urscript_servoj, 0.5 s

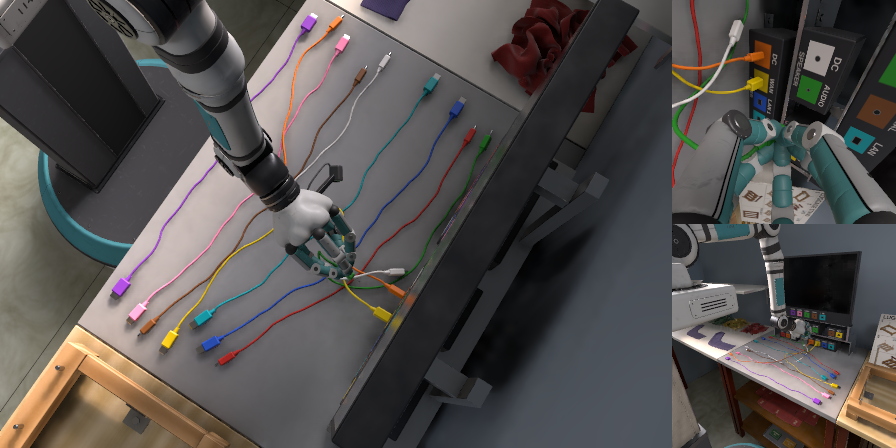R joints 4 70 108 11 -58 37, 668 -80 153, 83 -22 -51, 23 -70 68, 4, tips 0 -17 145, 4 -5 143, 6 6 144, -5 3 144, -16 -1 145. Torso joints 915. Base. Camera 748 -245 1274, -11 19 -98, 85 53 1
servoj([0.0666, 1.2252, 1.8827, 0.1910, -1.0052, 0.6544])
rq_move(248)
set_thumb([0.000, -0.017, 0.145])
set_index([0.004, -0.005, 0.143])
set_middle([0.006, 0.006, 0.144])
set_ring([-0.005, 0.003, 0.144])
set_little([-0.016, -0.001, 0.145])
set_torso([0.915])
set_base([0.000, 0.000, 0.0000])

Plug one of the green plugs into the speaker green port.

servoj([0.0817, 1.2926, 1.7421, 0.1049, -0.9479, 0.6544])
rq_move(249)
set_thumb([0.000, -0.005, 0.138])
set_index([-0.010, 0.003, 0.133])
set_middle([-0.006, -0.007, 0.133])
set_ring([0.007, -0.010, 0.132])
set_little([0.003, 0.000, 0.133])
set_base([0.000, 0.000, -0.0001])
